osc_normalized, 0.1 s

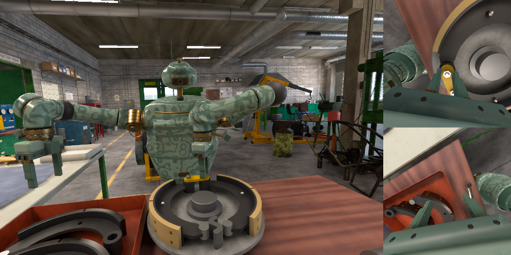R 510 -413 153, -1 -1 -100, -99 14 1, 74. L 431 78 106, 0 1 -100, 92 -40 0, 26. Base. Camera 1040 13 358, -99 4 -14, 5 100 -4

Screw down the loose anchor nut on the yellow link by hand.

[0.000, 0.000, 0.000, 0.000, 0.000, 0.000, -0.35, -0.003, 0.001, -0.003, -0.001, -0.002, 0.336, 0.53, 0.000, 0.000, 0.000]
